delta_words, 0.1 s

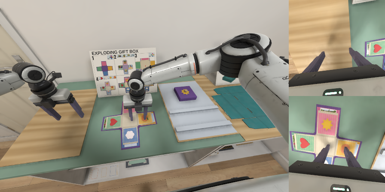R -35 488 315, -3 100 1, 99 2 13, 62. L -385 442 294, 0 100 0, 99 0 14, 104. Base. Head -10 45. Camera 506, 0 71 71, 100 0 0

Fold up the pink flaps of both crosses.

R up 10 tipleft 1 close 40 L right 13 away 7 B500500500
